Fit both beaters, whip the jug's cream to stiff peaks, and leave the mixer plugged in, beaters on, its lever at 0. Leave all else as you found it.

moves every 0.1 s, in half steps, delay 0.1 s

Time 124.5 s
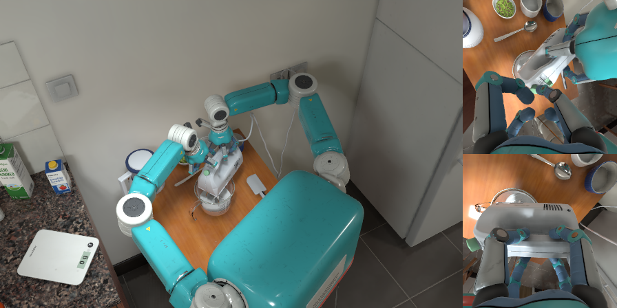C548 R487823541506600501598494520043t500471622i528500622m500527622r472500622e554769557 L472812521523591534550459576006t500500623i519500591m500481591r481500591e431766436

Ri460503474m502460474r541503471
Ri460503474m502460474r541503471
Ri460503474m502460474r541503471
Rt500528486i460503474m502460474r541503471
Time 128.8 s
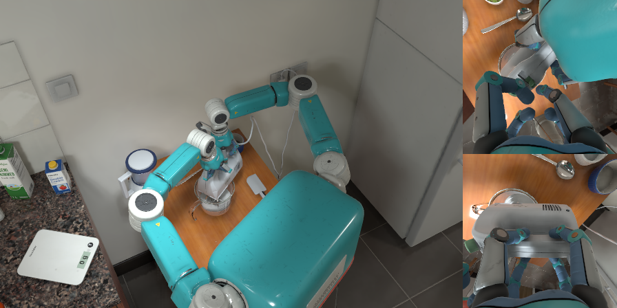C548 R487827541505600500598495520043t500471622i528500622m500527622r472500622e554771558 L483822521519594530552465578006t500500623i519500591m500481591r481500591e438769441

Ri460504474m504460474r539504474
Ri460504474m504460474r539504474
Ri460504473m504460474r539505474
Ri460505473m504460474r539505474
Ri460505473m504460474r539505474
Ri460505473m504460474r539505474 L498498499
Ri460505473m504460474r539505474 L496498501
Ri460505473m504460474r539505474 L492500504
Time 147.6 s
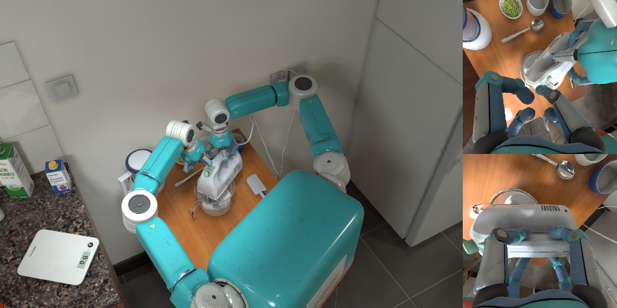C548 R487827541505600500598496520044t500470622i528500623m500527622r472500622e554771558 L468813523518594529554466577006t500500624i519500591m500481591r481500591e434766438

Ri460505473m497459471r540504471
Ri460505473m497459471r540504471
Rt500525489i460505473m497459471r540504471
Ri460505473m497459471r540504471
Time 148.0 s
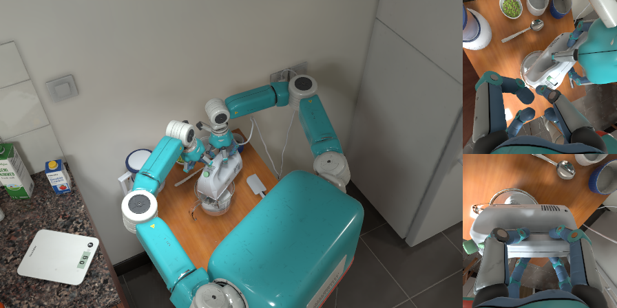C548 R487827541505600500598496520044t500470622i528500623m500527622r472500622e554771558 L468813523518594529554466577006t500500624i519500591m500481591r481500591e434766438

Ri460505473m497459471r540504471
Ri460505473m497459471r540504471
Ri460505473m497459471r540504471
Ri460505473m497459471r540504471
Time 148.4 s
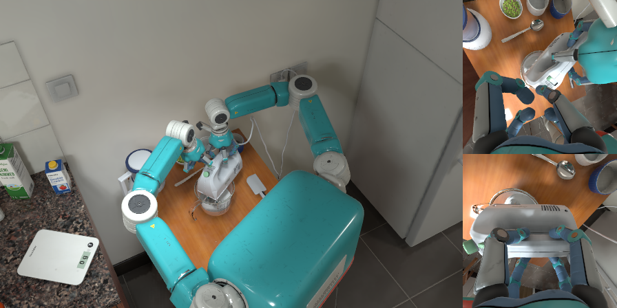C548 R487827541505600500598496520044t500470622i528500623m500527622r472500622e554771558 L468813523518594529554466577006t500500624i519500591m500481591r481500591e434766438

Ri460505473m497459471r540504471
Ri460505473m497459471r540504471
Ri460505473m497459471r540504471
Ri460505473m497459471r540504471
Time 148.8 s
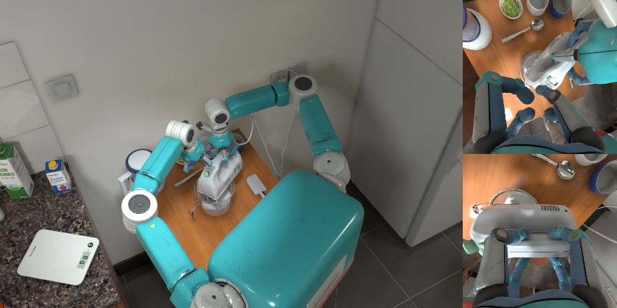C548 R487827541505600500598496520044t500470622i528500623m500527622r472500622e554771558 L468813523518594529554466577006t500500624i519500591m500481591r481500591e434766438

Ri460505473m497459471r540504471
Ri460505473m497459471r540504471
Ri460505473m497459471r540504471
Ri460505473m497459471r540504471
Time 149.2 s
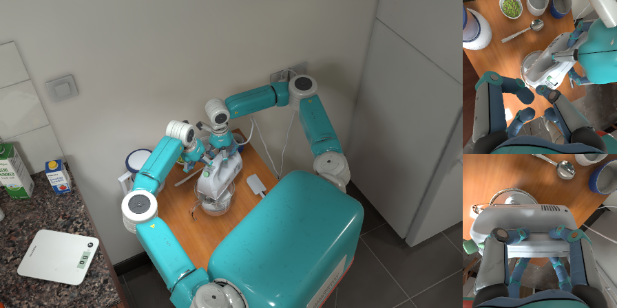C548 R487827541505600500598496520044t500470622i528500623m500527622r472500622e554771558 L468813523518594529554466577006t500500624i519500591m500481591r481500591e434766438

Ri460505473m497459471r540504471
Ri460505473m497459471r540504471
Ri460505473m497459471r540504471
Ri460505473m497459471r540504471
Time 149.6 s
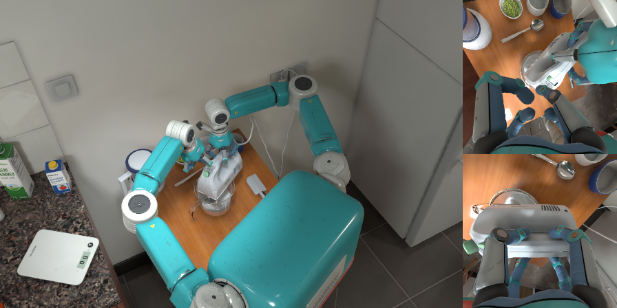C548 R487827541505600500598496520044t500470622i528500623m500527622r472500622e554771558 L468813523518594529554466577006t500500624i519500591m500481591r481500591e434766438

Ri460505473m497459471r540504471
Ri460505473m497459471r540504471
Ri460505473m497459471r540504471
Ri461505473m497459471r540505471
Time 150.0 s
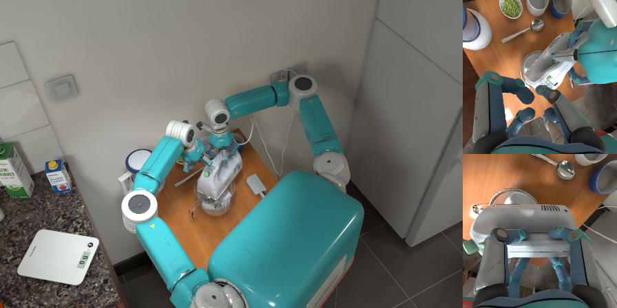C548 R487827541505600500598496520044t500470622i528500623m500527622r472500622e554771558 L467813523518594529554466577006t500500624i519500591m500481591r481500591e434766438

Ri461505473m497459471r540505471
Ri461505473m497459471r540505471
Ri461505474m497459471r540505471
Ri461505474m497459471r540505471
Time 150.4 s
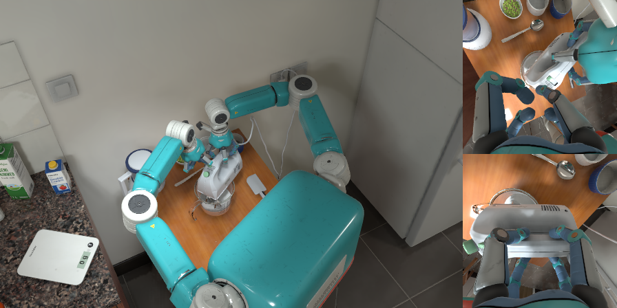C548 R487827541505600500598496520044t500470622i528500623m500527622r472500622e554771558 L468813523518594529554466577006t500500624i519500591m500481591r481500591e434766438

Ri461505474m497459471r540505471
Ri461505474m497459471r540505471
Ri461505474m497459471r540505471
Ri461505474m497459471r540505471
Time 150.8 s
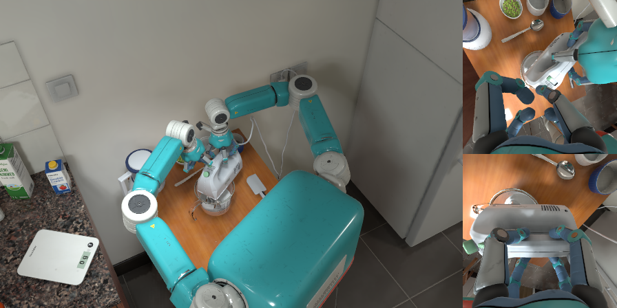C548 R487827541505600500598496520044t500470622i528500623m500527622r472500622e554771558 L468813523518594529554466577006t500500624i519500591m500481591r481500591e434766438

Ri461505474m497459471r540505471
Ri461505474m497459471r540505471
Ri461505474m497459471r540505471
Ri461505474m497459471r540505471
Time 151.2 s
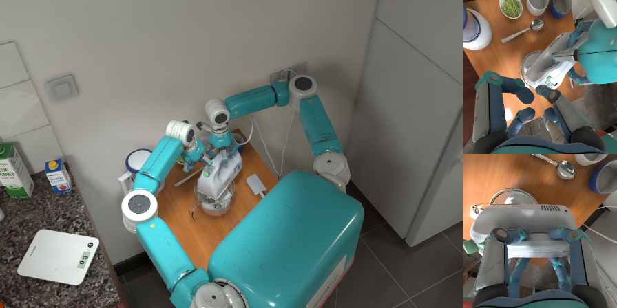C548 R487827541505600500598496520044t500470622i528500623m500527622r472500622e554771558 L468813523518594529554466577006t500500624i519500591m500481591r481500591e434766438

Ri461505474m497459471r540505471
Ri461505474m497459471r540505471
Ri461505474m497459471r540505471
Ri461505473m497459470r540505470
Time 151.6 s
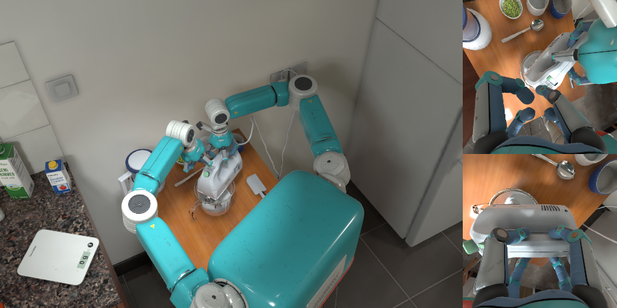C548 R487827541505600500598496520044t500470622i528500623m500527622r472500622e554771558 L468813523518594529554466577006t500500624i519500591m500481591r481500591e434766438

Ri461505473m497459470r540505470
Ri461505474m497459471r540505471
Ri461505474m497459471r540505471
Ri461505474m497459471r540505471
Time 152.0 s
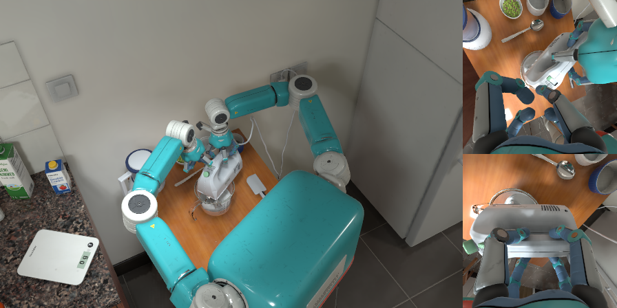C548 R487827541505600500598496520044t500470622i528500623m500527622r472500622e554771558 L468813523518594529554466577006t500500624i519500591m500481591r481500591e434766438

Ri461505474m497459471r540505471
Ri461505474m497459471r540505471
Ri461505474m497459471r540505471
Ri461505474m497459471r540505471
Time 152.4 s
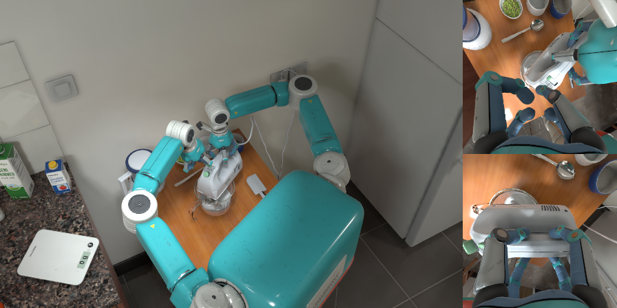C548 R487827541505600500598496520044t500470622i528500623m500527622r472500622e554771558 L467813523518594529554466577006t500500624i519500591m500481591r481500591e434766438

Ri461505474m497459471r540505471
Ri461505474m497459471r540505471
Ri461505474m496459471r540505471
Ri461505474m496459471r540505471
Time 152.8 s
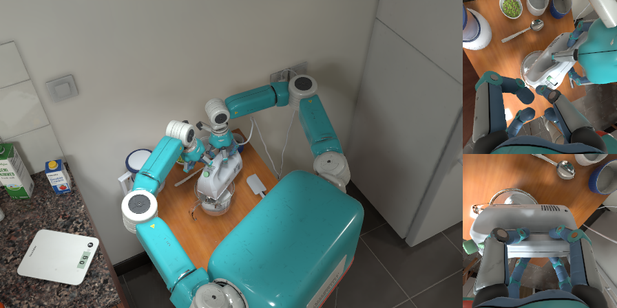C548 R487827541505600500598496520044t500470622i528500623m500527622r472500622e554771558 L468813523518594529554466577006t500500624i519500591m500481591r481500591e434766438

Ri461505474m496459471r540505471
Ri461505474m496459471r540505471
Ri461505474m496459471r540505471
Ri461505474m496459471r540505471
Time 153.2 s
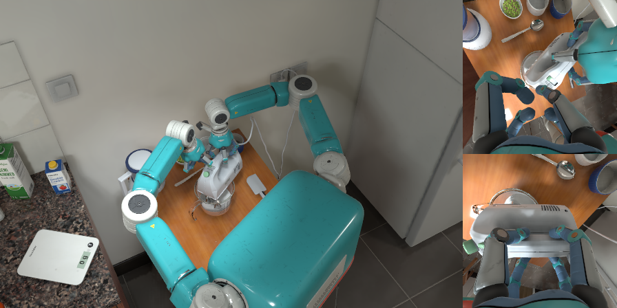C548 R487827541505600500598496520044t500470622i528500623m500527622r472500622e554771558 L468813523518594529554466577006t500500624i519500591m500481591r481500591e434766438

Ri461505474m496459471r540505471
Ri461505474m496459471r540505471
Ri461505474m496459471r540505471
Ri461505474m496459471r540505471
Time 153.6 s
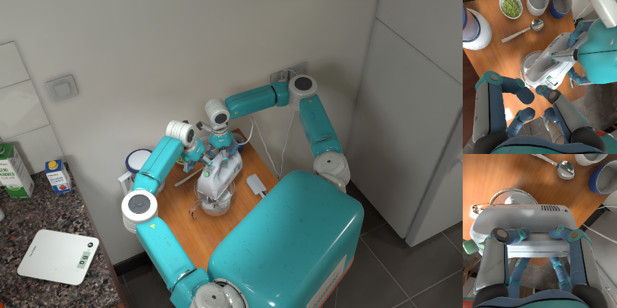C548 R487827541505600500598496520044t500470622i528500623m500527622r472500622e554771558 L467813523518594529554466577006t500500624i519500591m500481591r481500591e434766438

Ri461505474m496459471r540505471
Ri461505474m496459471r540505471
Ri461505474m496459471r540505471
Ri461505474m496459471r540505471
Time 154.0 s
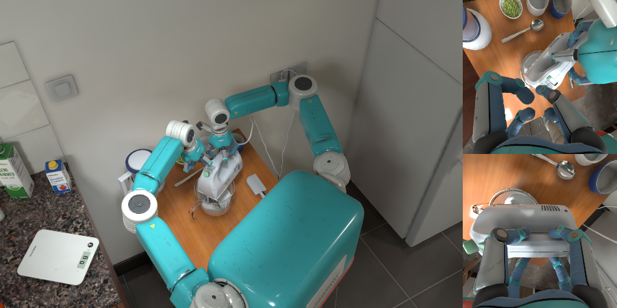C548 R487827541505600500598496520044t500470622i528500623m500527622r472500622e554771558 L467813523518594529554466577006t500500624i519500591m500481591r481500591e434766438

Rt500524490i461505474m496459471r540505471
Ri461506474m496459471r540505471
Ri461506474m496459471r540505471
Ri461506474m496459471r540505471
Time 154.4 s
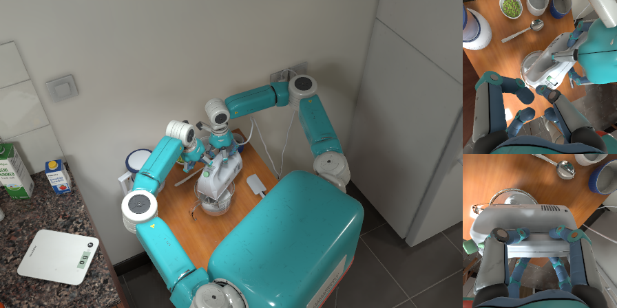C548 R487827541505600500598496520044t500470622i528500623m500527622r472500622e554771558 L467813523518594529554466577006t500500624i519500591m500481591r481500591e434766438

Ri461506474m496459471r540505471
Ri461506474m496459471r540505471
Ri461506474m496459471r540505471
Ri461506474m496459471r540505471
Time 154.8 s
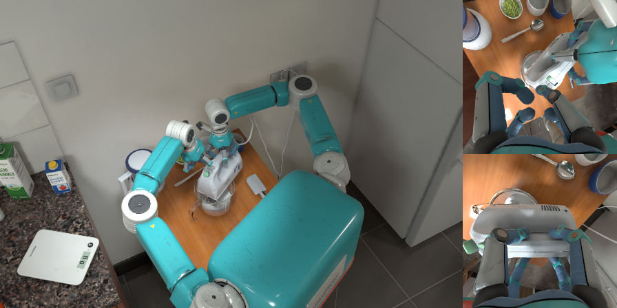C548 R487827541505600500598496520044t500470622i528500623m500527622r472500622e554771558 L468813523518594529554466577006t500500624i519500591m500481591r481500591e434766438

Ri461506474m496459471r540505471
Ri461506474m496459471r540505471
Ri461506474m496459471r540505471
Ri461506474m496459471r540505471
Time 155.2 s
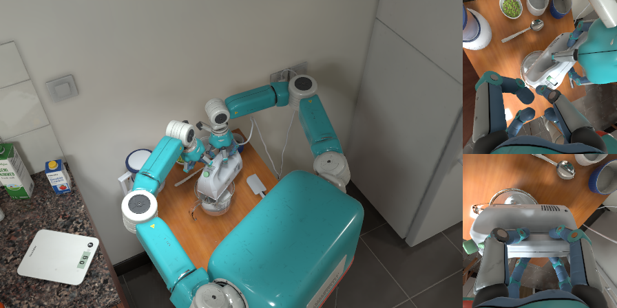C548 R487827541505600500598496520044t500470622i528500623m500527622r472500622e554771558 L468813523518594529554466577006t500500624i519500591m500481591r481500591e434766438

Ri461506474m496459471r540505471
Ri461506474m496459471r540505471
Ri461506474m496459471r540505471
Ri461506474m496459471r540505471
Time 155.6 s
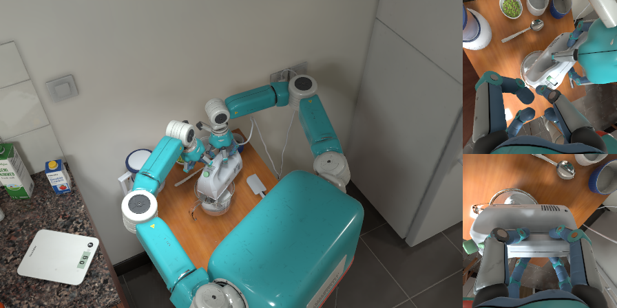C548 R487827541505600500598496520044t500470622i528500623m500527622r472500622e554771558 L468813523518594529554466577006t500500624i519500591m500481591r481500591e434766438

Ri461506474m496459471r540505471
Ri461506474m496459471r540505471
Ri461506474m496459471r540505471
Ri461506474m496459471r540505471
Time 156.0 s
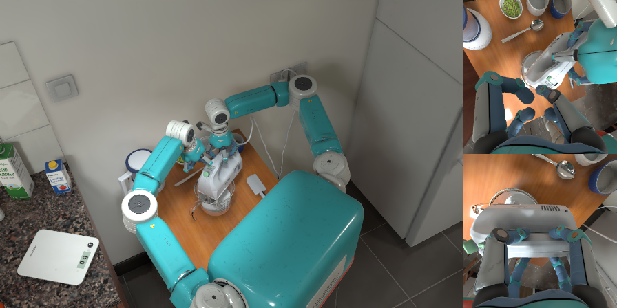C548 R487827541505600500598496520044t500470622i528500623m500527622r472500622e554771558 L468813523518594529554466577006t500500624i519500591m500481591r481500591e434766438

Ri461506474m496459471r540505471
Ri461506474m496459471r540505471
Ri461506474m496459471r540505471
Ri461506474m496459471r540505471
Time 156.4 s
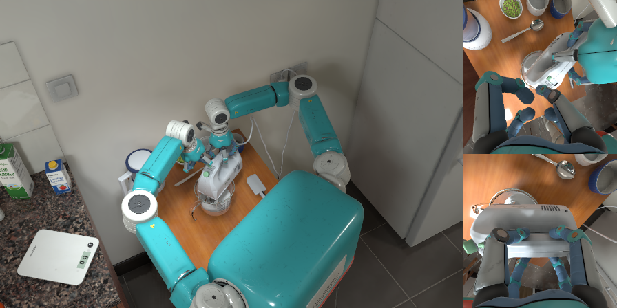C548 R487827541505600500598496520044t500470622i528500623m500527622r472500622e554771558 L468813523518594529554466577006t500500624i519500591m500481591r481500591e434766438

Ri461506474m496459471r540505471
Ri461506474m496459471r540505471
Ri461506474m496459471r540505471
Ri461506474m496459471r540505471
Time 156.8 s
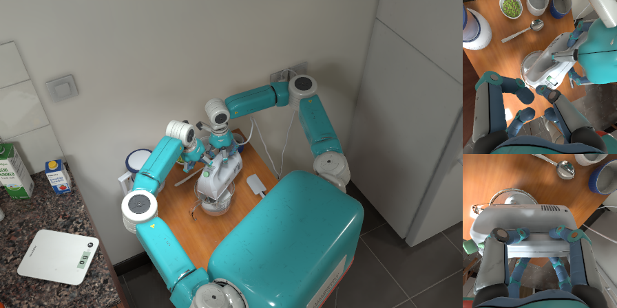C548 R487827541505600500598496520044t500470622i528500623m500527622r472500622e554771558 L468813523518594529554466577006t500500624i519500591m500481591r481500591e434766438

Ri461506474m496459471r540505471
Ri461506474m496459471r540505471
Ri461506474m496459471r540505471
Ri461506474m496459471r540505471
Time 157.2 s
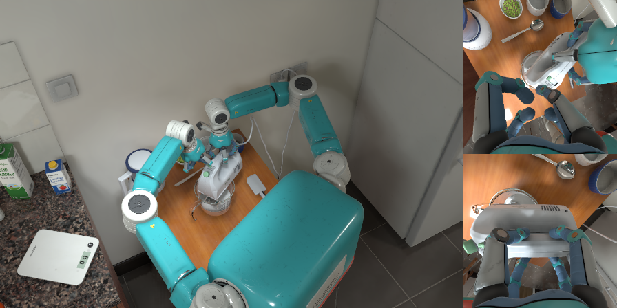C548 R487827541505600500598496520044t500470622i528500623m500527622r472500622e554771558 L468813523518594529554466577006t500500624i519500591m500481591r481500591e434766438

Ri461506474m496459471r540505471
Ri461506474m496459471r540505471
Ri461506474m496459471r540505471
Ri461506474m496459471r540505471
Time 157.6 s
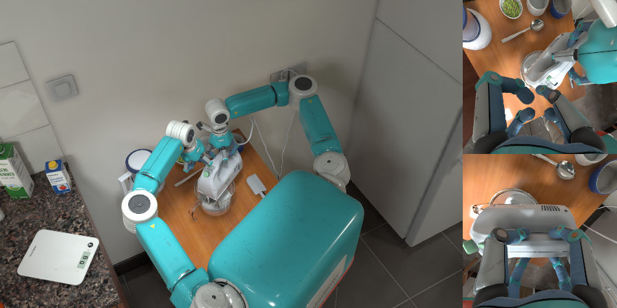C548 R487827541505600500598496520044t500470622i528500623m500527622r472500622e554771558 L468813523518594529554466577006t500500624i519500591m500481591r481500591e434766438

Ri461506474m496459471r540505471
Ri461506475m496459471r540505471
Ri461506475m496459471r540505471
Ri461506474m496459471r540505471
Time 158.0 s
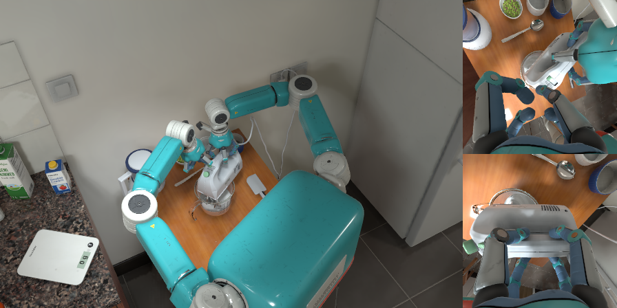C548 R487827541505600500598496520044t500470622i528500623m500527622r472500622e554771558 L468813523518594529554466577006t500500624i519500591m500481591r481500591e434766438

Ri461506474m496459471r540505471
Ri461506474m496459471r540505471
Ri461506474m496459471r540505471
Ri461506474m496459471r540505471
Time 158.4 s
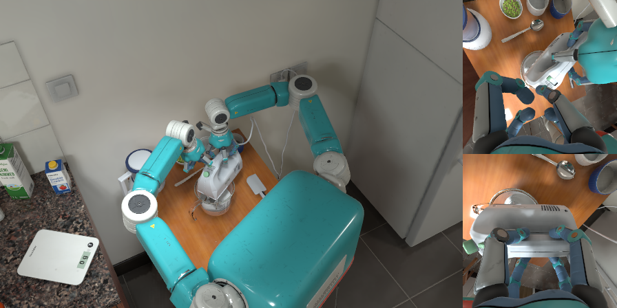C548 R487827541505600500598496520044t500470622i528500623m500527622r472500622e554771558 L467813523518594529554466577006t500500624i519500591m500481591r481500591e434766438

Ri461506474m496459471r540505471
Ri461506474m496459471r540505471
Ri461506474m496459470r540505470
Ri461506474m496459470r540505470
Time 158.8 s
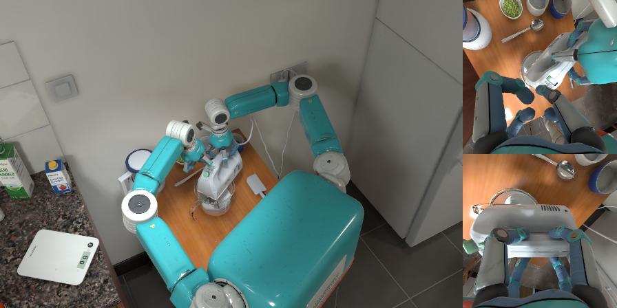C548 R487827541505600500598496520044t500470622i528500623m500527622r472500622e554771558 L468813523518594529554466577006t500500624i519500591m500481591r481500591e434766438

Ri461506474m496459470r540505470
Ri461506474m496459471r540505471
Ri461506474m496459471r540505471
Ri461506474m496459471r540505471
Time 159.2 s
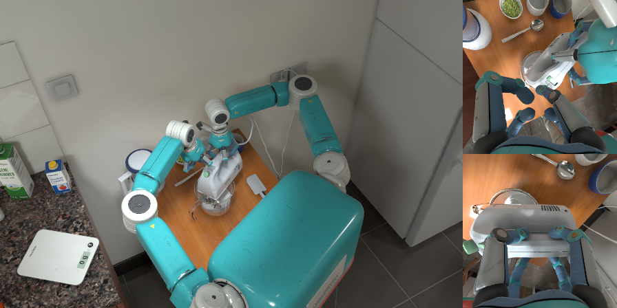C548 R487827541505600500598496520044t500470622i528500623m500527622r472500622e554771558 L468813523518594529554466577006t500500624i519500591m500481591r481500591e434766438

Ri461506474m496459471r540505471
Ri461506474m496459470r540505470
Ri461506474m496459470r540505470
Ri461506474m496459471r540505471
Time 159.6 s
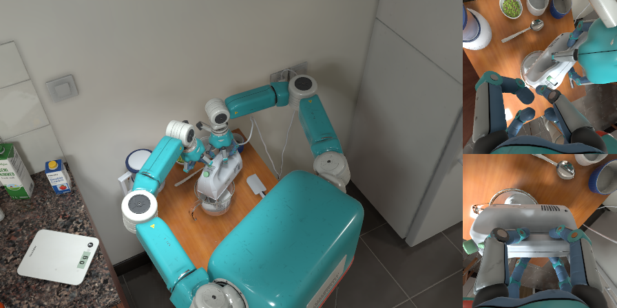C548 R487827541505600500598496520044t500470622i528500623m500527622r472500622e554771558 L467813523518594529554466577006t500500624i519500591m500481591r481500591e434766438

Ri461506474m496459471r540506471
Ri461506474m496459471r540506471
Ri461506474m496459471r540506471
Ri461506474m496459470r540506470
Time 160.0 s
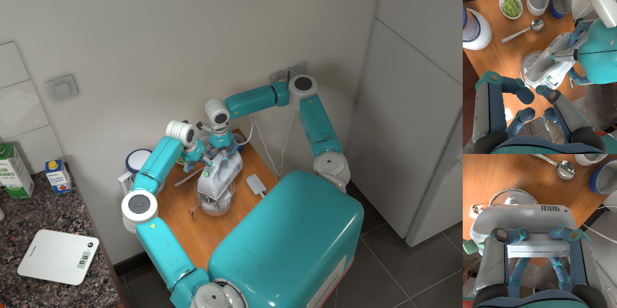C548 R487827541505600500598496520044t500470622i528500623m500527622r472500622e554771558 L468813523518594529554466577006t500500624i519500591m500481591r481500591e434766438

Ri461506474m496459470r540506470
Ri461506474m496459471r540506471
Ri461506474m496459471r540506471
Ri461506474m496459470r540506470
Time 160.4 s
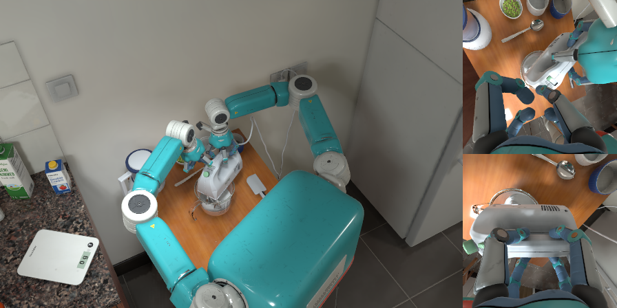C548 R487827541505600500598496520044t500470622i528500623m500527622r472500622e554771558 L467813523518594529554466577006t500500624i519500591m500481591r481500591e434766438

Ri461506474m496459470r540506470
Ri461506474m496459470r540506470
Ri461506474m496459470r540506470
Ri461506474m496459471r540506471
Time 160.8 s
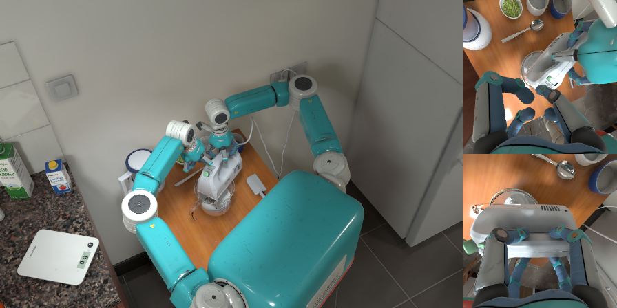C548 R487827541505600500598496520044t500470622i528500623m500527622r472500621e554771558 L467813523518594529554466577006t500500624i519500591m500481591r481500591e434766438

Ri461506474m496459470r540506470
Ri461506474m496459470r540506470
Ri461506474m496459470r540506470
Ri461506474m496459470r540506470
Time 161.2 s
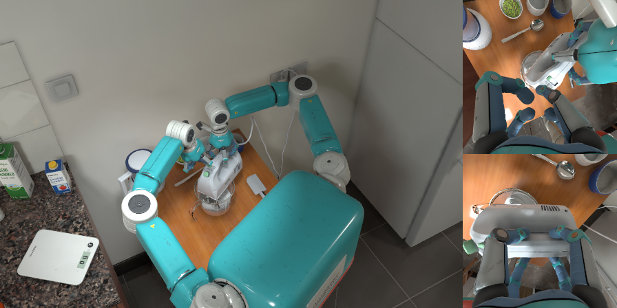C548 R487827541505600500598496520044t500470622i528500623m500527622r472500622e554771558 L468813523518594529554466577006t500500624i519500591m500481591r481500591e434766438

Ri461506474m496459470r540506470
Ri461506474m496459470r540506470
Ri461506474m496459470r540506470
Ri461506474m496459471r540506471
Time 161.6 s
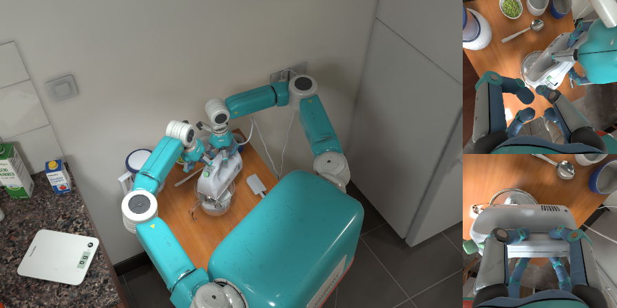C548 R487827541505600500598496520044t500470622i528500623m500527622r472500621e554771558 L467813523518594529554466577006t500500624i519500591m500481591r481500591e434766438

Ri461506474m496459470r540506470
Ri461506474m496459470r540506470
Ri461506474m496459470r540506470
Ri461506474m496460471r540506471
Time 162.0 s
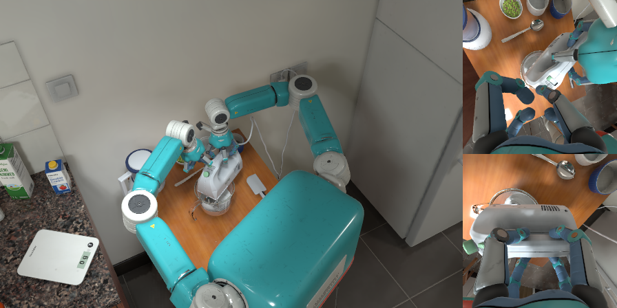C548 R487827541505600500598496520044t500470622i528500623m500527622r472500621e554771558 L467813523518594529554466577006t500500624i519500591m500481591r481500591e434766438

Ri461506474m496460470r540506470
Ri461506474m496460470r540506470
Ri461506474m496460471r540506471
Ri461506474m496460471r540506471
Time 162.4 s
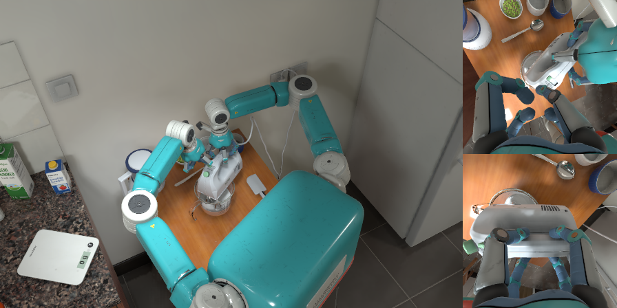C548 R487827541505600500598496520044t500470622i528500623m500527622r472500621e554771558 L468813523518594529554466577006t500500624i519500591m500481591r481500591e434766438

Ri461506474m496460471r540506471
Ri461506474m496460471r540506471
Rt499523490i461506474m496460471r540506471
Ri461506474m496460471r540506471
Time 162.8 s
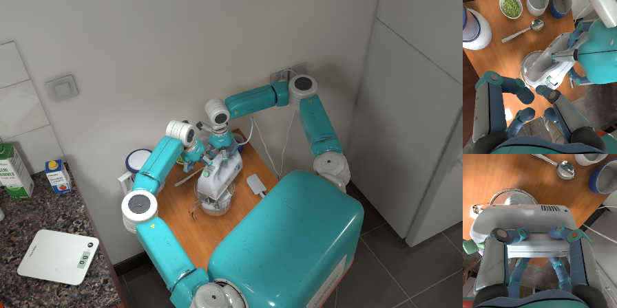C548 R487827541505600500598496520044t500470622i528500623m500527622r472500621e554771558 L468813523518594529554466577006t500500624i519500591m500481591r481500591e434766438

Ri461506474m496460471r540506471
Ri461506475m496460471r540506471
Ri461506475m496460471r540506471
Ri461506474m496460471r540506471
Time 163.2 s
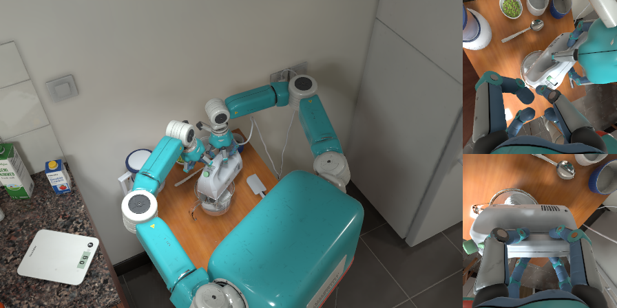C548 R487827541505600500598496520044t500470622i528500623m500527622r472500621e554771558 L468813523518594529554466577006t500500624i519500591m500481591r481500591e434766438

Ri461506474m496460471r540506471
Ri461506474m496460471r540506471
Ri461506474m496460471r540506471
Ri461507474m496460471r540506471
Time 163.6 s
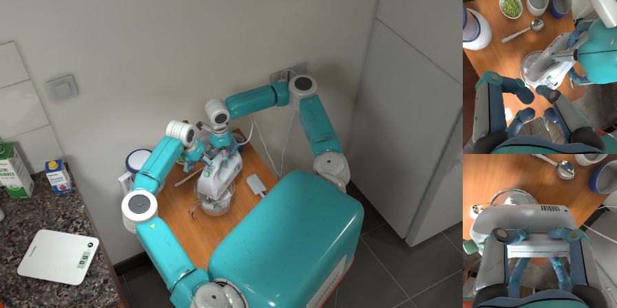C548 R487827541505600500598496520044t500470622i528500623m500527622r472500621e554771558 L467813523518594529554466577006t500500624i519500591m500481591r481500591e434766438

Ri461507474m496460471r540506471
Ri461507474m496460471r540506471
Ri461507475m496460471r540506471
Ri462507474m496460471r540506471
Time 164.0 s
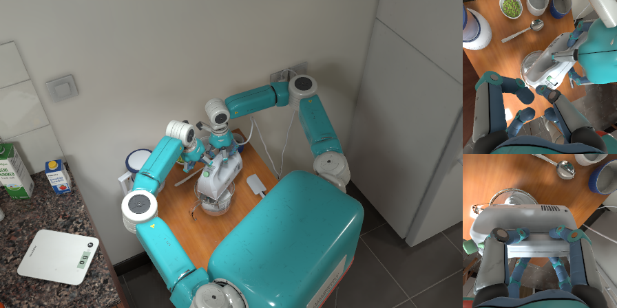C548 R487827541505600500598496520044t500470622i528500623m500527622r472500621e554771558 L468813523518594529554466577006t500500624i519500591m500481591r481500591e434766438

Ri462507475m496460471r540506471
Ri462507475m496460471r540506471
Ri462507475m496460471r540506471
Ri462507475m496460471r540506471
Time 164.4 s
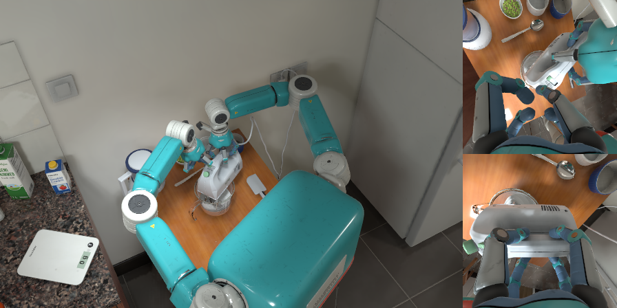C548 R487827541505600500598496520044t500470622i528500623m500527622r472500621e554771558 L467813523518594529554466577006t500500624i519500591m500481591r481500591e434766438

Ri462507474m496460471r540506471
Rt499523490i461507474m496460471r540506471
Rt499523490i462507474m496460471r540506471
Ri462507475m496460471r540506471
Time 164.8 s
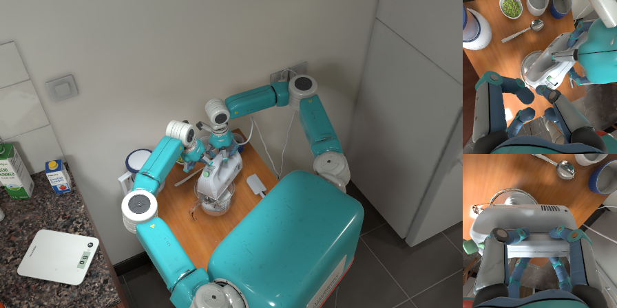C548 R487827541505600500598496520044t500470622i528500623m500527622r472500621e554771558 L468813523518594529554466577006t500500624i519500591m500481591r481500591e434766438

Ri462507475m496460471r540506471
Ri462507475m496460471r540506471
Ri462507475m496460471r540506471
Ri462507475m496460471r540506471
